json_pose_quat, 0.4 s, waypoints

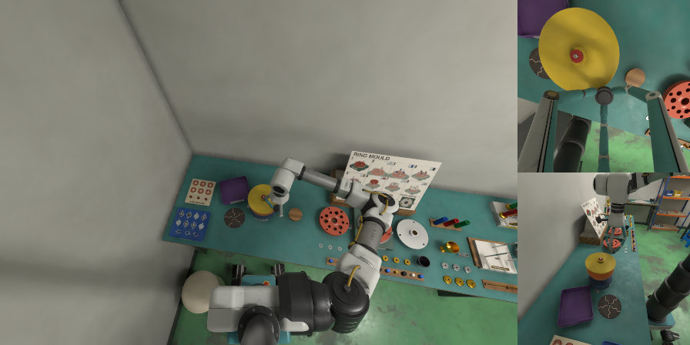R 414 -96 188, 0 0 -100, -32 -95 0, 32, tips 0 -21 199, 20 12 199, -19 11 199. Base. Camera 42 -9 1226, 48 0 -88, -1 -100 0
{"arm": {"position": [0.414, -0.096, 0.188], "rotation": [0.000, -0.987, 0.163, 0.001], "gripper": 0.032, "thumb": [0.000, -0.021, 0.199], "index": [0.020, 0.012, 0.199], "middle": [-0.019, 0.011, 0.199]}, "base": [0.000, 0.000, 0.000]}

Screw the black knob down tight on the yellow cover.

{"arm": {"position": [0.472, -0.037, 0.211], "rotation": [0.001, -1.000, 0.009, -0.002], "gripper": 0.017, "thumb": [0.000, -0.009, 0.195], "index": [0.004, 0.002, 0.193], "middle": [-0.003, 0.001, 0.194]}}
